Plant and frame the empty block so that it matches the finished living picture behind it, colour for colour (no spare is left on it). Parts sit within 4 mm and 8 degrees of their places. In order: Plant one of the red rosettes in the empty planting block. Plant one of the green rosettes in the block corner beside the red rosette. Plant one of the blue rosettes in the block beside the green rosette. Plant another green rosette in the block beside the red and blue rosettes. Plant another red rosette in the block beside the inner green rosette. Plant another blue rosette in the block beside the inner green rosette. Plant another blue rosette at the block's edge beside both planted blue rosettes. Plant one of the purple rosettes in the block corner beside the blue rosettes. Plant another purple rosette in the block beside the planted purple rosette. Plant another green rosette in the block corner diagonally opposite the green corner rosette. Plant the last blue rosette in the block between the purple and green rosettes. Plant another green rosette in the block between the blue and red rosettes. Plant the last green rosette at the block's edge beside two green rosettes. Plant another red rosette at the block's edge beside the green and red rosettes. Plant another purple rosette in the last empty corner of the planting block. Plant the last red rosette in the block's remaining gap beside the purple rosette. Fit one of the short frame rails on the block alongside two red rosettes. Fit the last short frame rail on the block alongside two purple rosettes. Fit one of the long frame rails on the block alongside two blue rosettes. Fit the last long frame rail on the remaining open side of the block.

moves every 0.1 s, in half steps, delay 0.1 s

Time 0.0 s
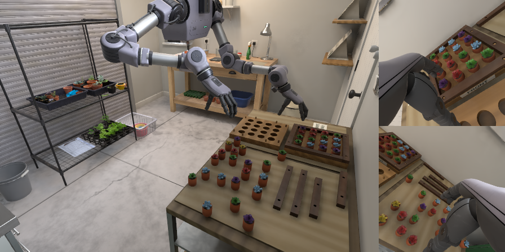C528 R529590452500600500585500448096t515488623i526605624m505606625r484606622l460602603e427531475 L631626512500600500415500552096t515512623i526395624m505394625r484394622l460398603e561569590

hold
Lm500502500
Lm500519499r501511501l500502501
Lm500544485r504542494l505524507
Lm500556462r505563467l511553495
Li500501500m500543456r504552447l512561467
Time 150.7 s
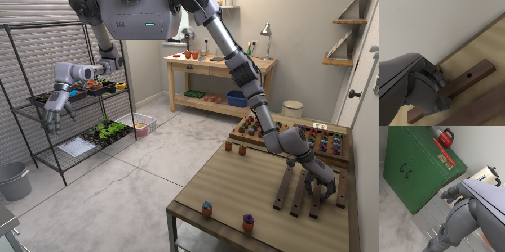C528 R369603452500600500480500402096t515488623i526605624m505606625r484606622l460602603e395558554 L612650397505600496415507553020t515470624i522435625m505435625r489460565l473463559e555560472

Lr500500497l500500497
Lt503475490i499515495m500514494r500500497
Ll500500498
Lr500500497l500500498
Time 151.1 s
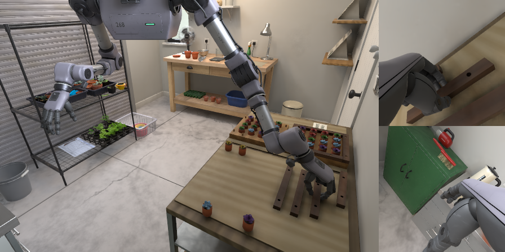C528 R369603452500600500480500402096t515488623i526605624m505606625r484606622l460602603e395558554 L612650397505600496415507553018t515469624i522435625m505436625r489460561l473463555e555560472

L501498501
Lr500499497l500499498
hold
hold
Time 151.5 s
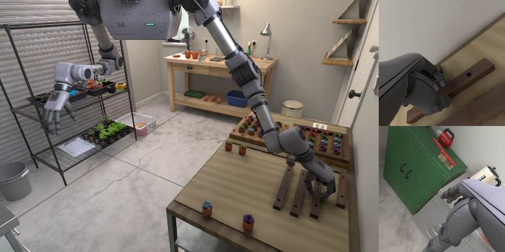C528 R369603452500600500480500402096t515488623i526605624m505606625r484606622l460602603e395558554 L612650398505600496415507553018t515469624i522436625m505436625r488459558l473462553e555559473

L500476500r500499498l500499498
L501450501499498499500
L499426508500494500500
L489420518500488500500r500498499l500499499
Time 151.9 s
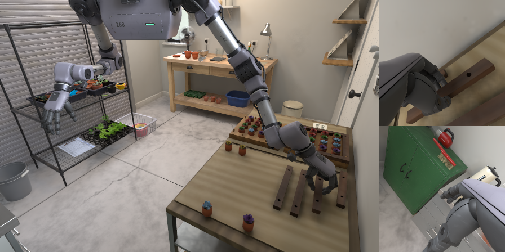C528 R369603452500600500480500402096t515488623i526605624m505606625r484606622l460602603e394558554 L612640398506600496414507551018t515469624i522436625m505436625r488458556l472461551e563554480

L480444534500480500500
L472478549501470501500
L468496555501466501500
L471500555500464500500
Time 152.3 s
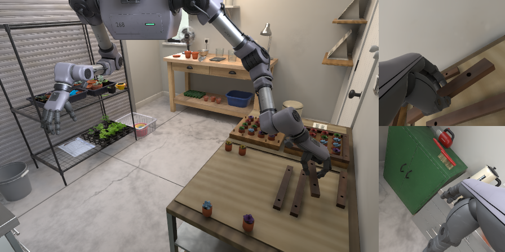C528 R369603452500600500480500402096t515488623i526605624m505606625r484606622l460602603e394558554 L607632408507600498406507533018t515469624i522436625m505436625r488457555l472460550e569548490

L471504555500464500500
L471504555501464501500
L471502555501464501500
L471502555500464500500
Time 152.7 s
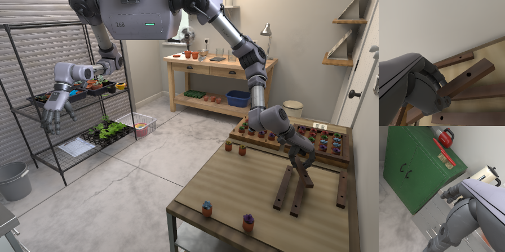C528 R369603452500600500480500402096t515488623i526605624m505606625r484606622l460602603e395558554 L600633420507600499400507506018t515469624i522436625m505436625r488457555l472460550e567548495

L468504555500464500500
L470504556501466501500
L471502555501466501500
L473502554501464499500
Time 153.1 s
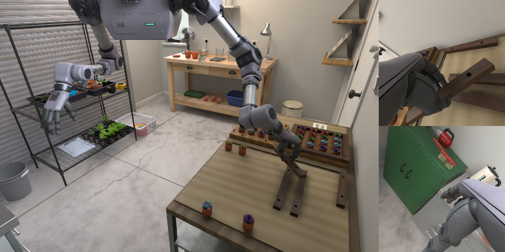C528 R369603452500600500480500402096t515488623i526605624m505606625r484606622l460602603e395558554 L594633433507600501402507479018t515469624i522436625m505436625r488457555l472460550e564549500

L470502553501464499500
L472502549500468500500
L479502543501474501500
L485502532501482501500
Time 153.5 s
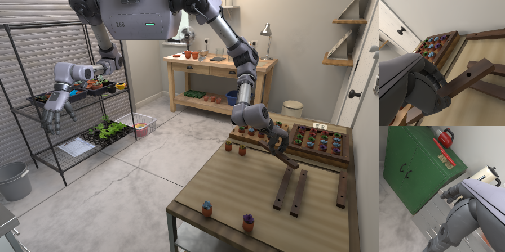C528 R369603452500600500480500402096t515488623i526605624m505606625r484606622l460602603e395558554 L588634444507600503410507456018t515469624i522436625m505436625r488457555l472460550e562550504

L494500514500490500500
hold
hold
B499500501
B497501508
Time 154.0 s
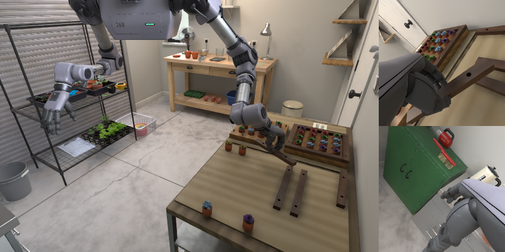C528 R369603452500600500480500402096t515488623i526605624m505606625r484606622l460602603e394558554 L587634446507600503413507452018t515469624i522436625m505436625r488457555l472460550e562550505

L500500500 B494504520
B490506535
B486508548
B483510559
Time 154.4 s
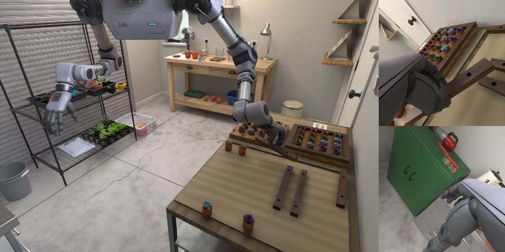C528 R376603448500600500487500401096t515488623i526605624m505606625r484606622l460602603e393558551 L593634459507600504416508446018t515469624i522436625m505436625r488457555l472460550e564550519

B481512567
B479512570
B479512571
L498500501 B480512569
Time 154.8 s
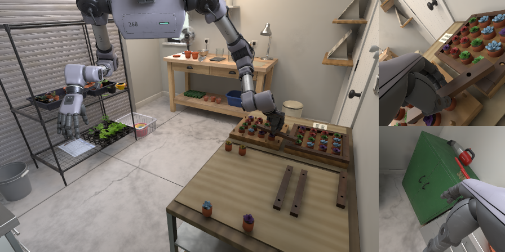C528 R395603441500600500508500400096t515488623i526605624m505606625r484606622l460602603e390559545 L606634496506600505429507430018t515469624i522436625m505436625r488457555l472460550e565550550

B481511564
B483510557
B487508545
B491505533
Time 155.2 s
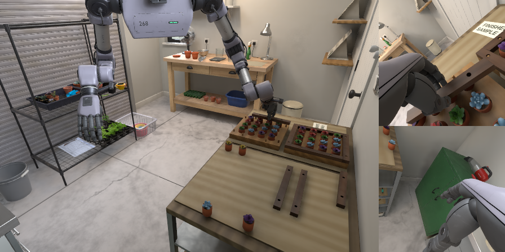C528 R413603439500600500527500404096t515488623i526605624m505606625r484606622l460602603e389559540 L610634532504600506444507418018t515469624i522436625m505436625r488457555l472460550e560550576

B495503517
hold
hold
hold
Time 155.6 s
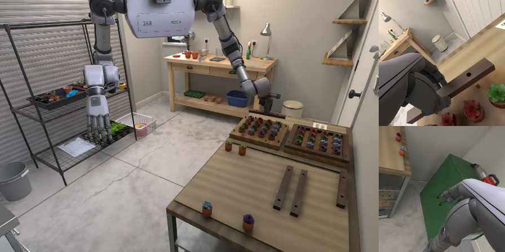C528 R418603439500600500531500405096t515488623i526605624m505606625r484606622l460602603e389558539 L610634541504600506448507415018t515469624i522436625m505436625r488457555l472460550e558550580

hold
hold
hold
L500510500
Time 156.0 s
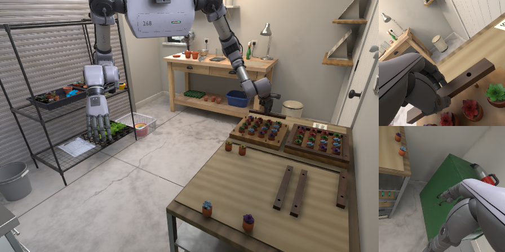C528 R417603438500600500531500405096t515488623i526605624m505606625r484606622l460602603e389558539 L610634541504600506448507415018t515469624i522436625m505436625r488457555l472460550e558550580

L500520502500502500500
L498522500
L498518502500502500500
L500510500
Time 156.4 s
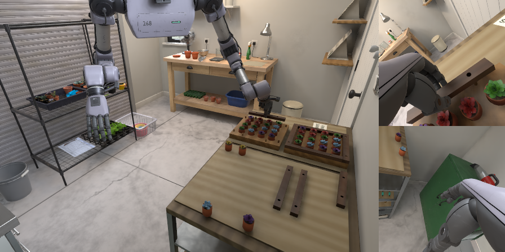C528 R417603438500600500531500405096t515488623i526605624m505606625r484606622l460602603e389558539 L609638541504600506446507416018t515469624i522436625m505436625r488457555l472460550e556553578

L500504500
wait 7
L500502500
L500504500498500500500
L500508498
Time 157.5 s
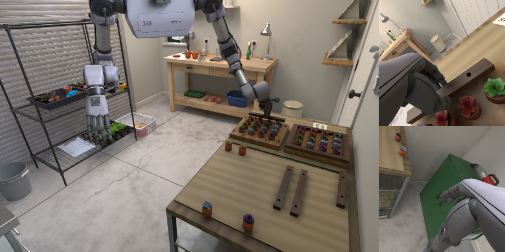C528 R417603438500600500531500405096t515488623i526605624m505606625r484606622l460602603e389558539 L609639541504600506446507416018t515469624i522436625m505436625r488457555l472460550e555553578

L500510500
L500510500
L500510500
L500510500
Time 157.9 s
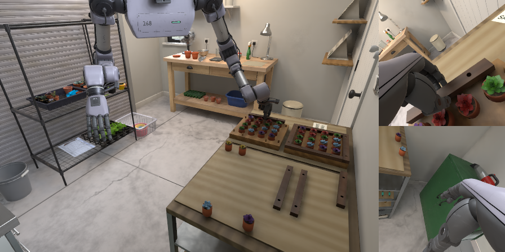C528 R417603438500600500531500405096t515488623i526605624m505606625r484606622l460602603e389558539 L609641541504600505446507416018t515469624i522436625m505436625r488457555l472460550e554555577

L500512500
L500508500
L500504498
hold
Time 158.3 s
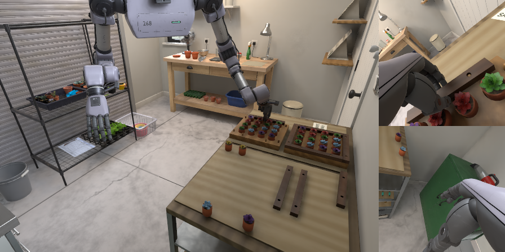C528 R417603438500600500531500405096t515488623i526605624m505606625r484606622l460602603e389558539 L609643541504600505446507416018t515469624i522436625m505436625r488457555l472460550e553556576

L500500500
hold
L500500500t501487496i499507498m500507497
Lt500499500i500501500m500501500
L500502498t500501500i500499500m500499500
hold
Lt500500499i500499500m500499500
L500500500t500501500i500499500m500499500
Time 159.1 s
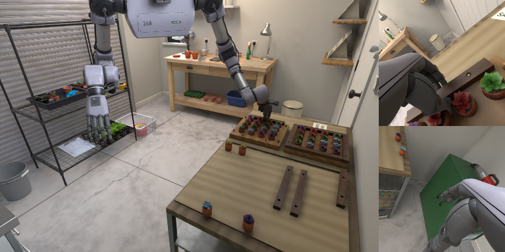C528 R417603438500600500531500405096t515488623i526605624m505606625r484606622l460602603e389558539 L609643541504600505446507416023t515471624i522433625m505433625r488457555l472460550e553556575

Lt500502500i500498500m500498500
L500486500
L500460500
L504450481500506502500t500504500i500497500m500497500r500502503l500501503
L514458448500520502500t500508500i501493500m500494500r500503506l500501504
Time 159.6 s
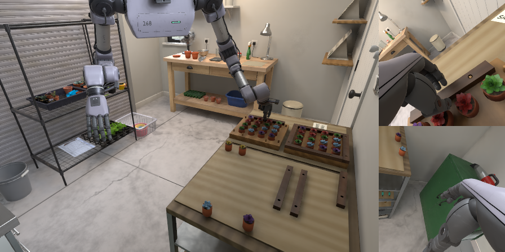C528 R417603439500600500531500405096t515488623i526605624m505606625r484606622l460602603e389558539 L610638540504600505446507416026t515473624i522431625m505432625r488457555l472460551e556552578

L520474418500530502500t500511500i501490500m500491500r500502507l500501505
L522490408500534502500t500512500i501489500m500489500r500502506l500501505
L523500403498536500500t500512500i501489500m500488500r500501505l500501504
L522502401498538500500t500510500i501491500m500490500l500501503
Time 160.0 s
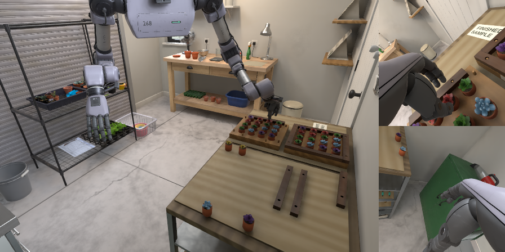C528 R417603438500600500531500405096t515488623i526605624m505606625r484606622l460602603e389558539 L614633523503600504428506431049t515485624i523420625m505421625r489460563l473462557e555559569

L522502401498538502500l500501502
L525502403498538502500i500498500
L525502405498536500500l500500501
L523502403498536500500
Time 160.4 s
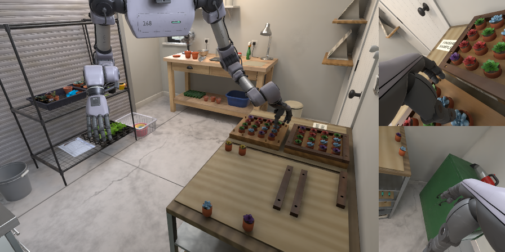C528 R417603439500600500531500405096t515488623i526605624m505606625r484606622l460602603e389558539 L619634501503600503411504454064t514493624i524413625m505413625r489460566l473463559e554566554

L521502404498536500500
L523502405498538500500
L523502405498538500500
L523502405498536500500
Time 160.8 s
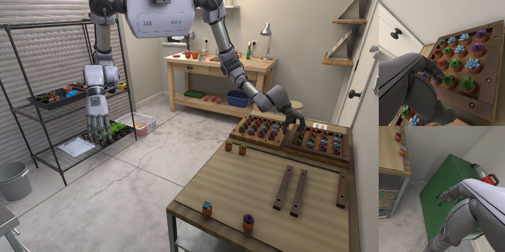C528 R417603438500600500531500405096t515488623i526605624m505606625r484606622l460602603e389558539 L624634479503600501402503481065t514493624i524413625m505413625r489460566l473462560e554569539

L521502414498532500500
L515502436498524500500
L508502461498516500500
L503500487
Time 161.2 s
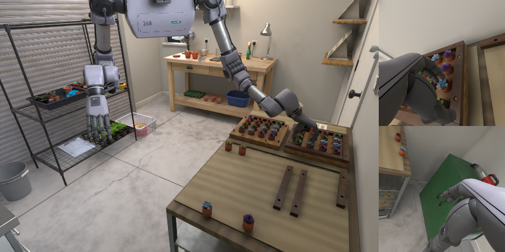C528 R417603438500600500531500405096t515488623i526605624m505606625r484606622l460602603e389558539 L628634462502600500400502503065t514493624i524413625m505413625r489460566l473462560e555569528

L502500498500500500500
hold
hold
B499503496
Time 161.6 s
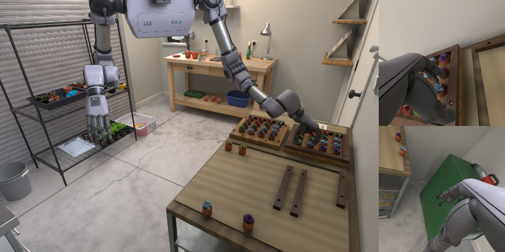C528 R417603438500600500531500405096t515488623i526605624m505606625r484606622l460602603e389558539 L628634461502600500400502504065t514493624i524413625m505413625r489460566l473462560e555569528

B497511486
B493522472
B490534459
B488544447
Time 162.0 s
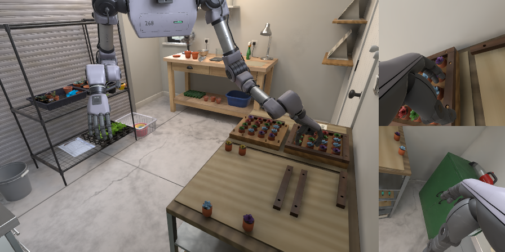C528 R418603445500600500525500403096t515488623i526605624m505606625r484606622l460602603e398558551 L630635456502600500401502510065t514493624i524413625m505413625r489460566l473462560e563569526

B486551438
B485557430
B485559429
B485558430
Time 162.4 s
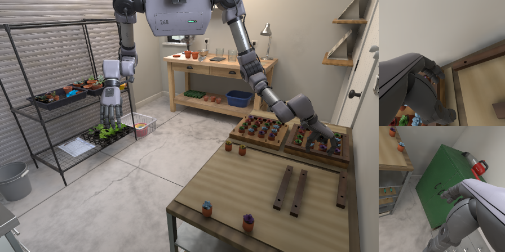C528 R425603469500600500506500400096t515488623i526605624m505606625r484606622l460602603e426558576 L635635438502600500404502529065t514493624i524413625m505413625r489460566l473462560e583569519

B486556432
B487551438
B489542449
L497500500 B491533459
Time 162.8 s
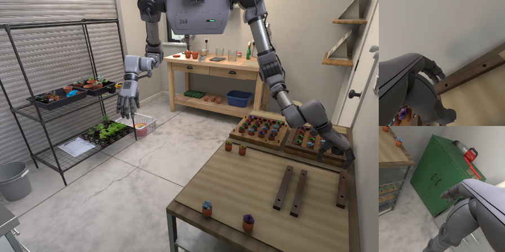C528 R436603490500600500486500401096t515488623i526605624m505606625r484606622l460602603e457558595 L635634418502600500412502547065t514493624i524413625m505413625r489460566l473462560e600569508

B494521474
B497509488
hold
hold
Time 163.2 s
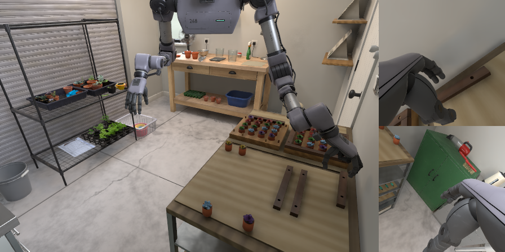C528 R441603497500600500479500402096t515488623i526605624m505606625r484606622l460602603e466558599 L635634412502600499415502553065t514493624i524413625m505413625r489460566l473462560e605569505

hold
hold
hold
L510520494500502500500
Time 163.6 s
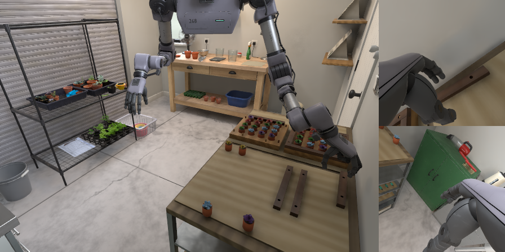C528 R440603497500600500480500402096t515488623i526605624m505606625r484606622l460602603e465558598 L635634412502600499415502553065t514493624i524413625m505413625r489460566l473462560e604569505

L522540489500506500500
L519550488
L510552494499502499500t501496500i500502500m500502500
L501548499t501493500i499505500m500505500
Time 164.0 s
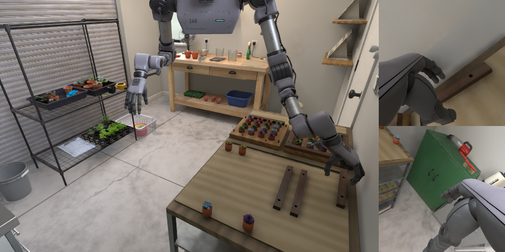C528 R440603497500600500480500402096t515488623i526605624m505606625r484606622l460602603e466558598 L638645410502600499417502556064t515492624i524414625m505413625r489460566l473462560e602568499

L500540500t500490501i499509500m500509500
L500522500t500489501i499511500m500510500
Lt500489500i499511500m500511500
Lt500490500i499511500m500511500
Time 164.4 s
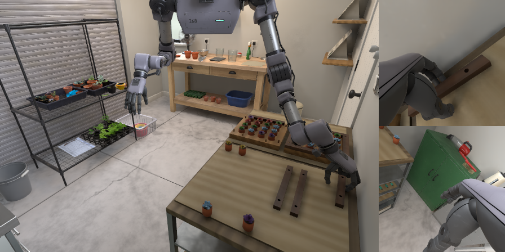C528 R440603497500600500479500402096t515488623i526605624m505606625r484606622l460602603e466558598 L638650410502600499417502556040t515480625i523425625m505424625r489460566l473462560e600567496

Lt500490500i499511500m500511500
Lt500490500i499511500m500512500
Lt500498499i500502499m500502499
L500500500499502499500t501489496i500506498m500506497r500499499l500500498
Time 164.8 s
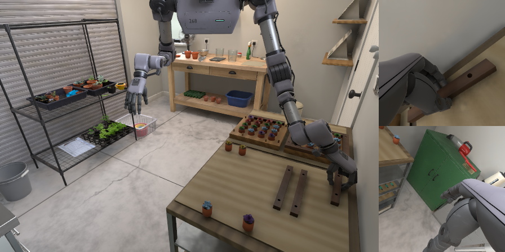C528 R440603497500600500480500402096t515488623i526605624m505606625r484606622l460602603e466558598 L638650410502600499417502556021t515472625i522436626m505435626r489460566l473462560e600567496

Lt502478492i499510496m500509495r500500497
L500500500499500499500t503473490i499514496m500513495l500500497
L500500500497500497500r500500497
L499500501496500496500r500500497l500500498
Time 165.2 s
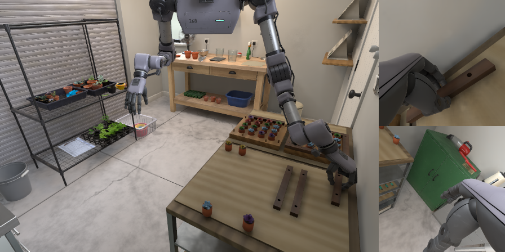C528 R440603497500600500480500402096t515488623i526605624m505606625r484606622l460602603e466558598 L638650410504600497418505556018t515469623i522436625m505436624r489460563l473462557e600568497

Ll500500498
L499500499499500499500r500500497l500500498
Lr500499497l500500498
L500500500
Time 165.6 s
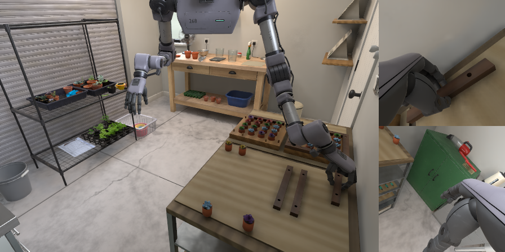C528 R440603497500600500480500402096t515488623i526605624m505606625r484606622l460602603e466558598 L638650410505600496418507556018t515469624i522436625m505436625r489460559l473462554e599568497

Lr500499498l500499498
L500494500
L500474500
L501450501r500499499l500499498
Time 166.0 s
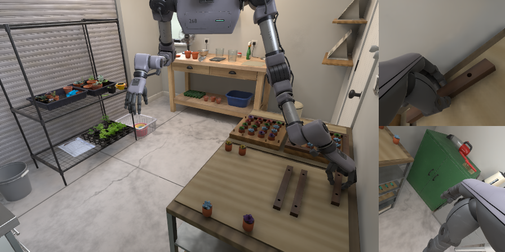C528 R440603497500600500480500402096t515488623i526605624m505606625r484606622l460602603e466558598 L638648410506600496418507556018t515469624i522436625m505436625r488459557l473461553e600568499

L495426510500504500500
L483416523500512500500
L468444545501524499500
L457478563501532499500
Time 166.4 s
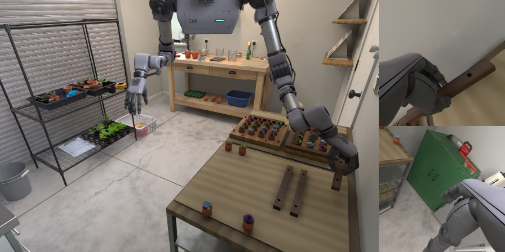C528 R440603496500600500480500402096t515488623i526605624m505606625r484606622l460602603e465558598 L635633415506600495423508564018t515469623i522436625m505436625r488458556l472461551e608569513

L451498571501536501500
L448502571501538501500
L449504569500538500500
L449504569499538501500
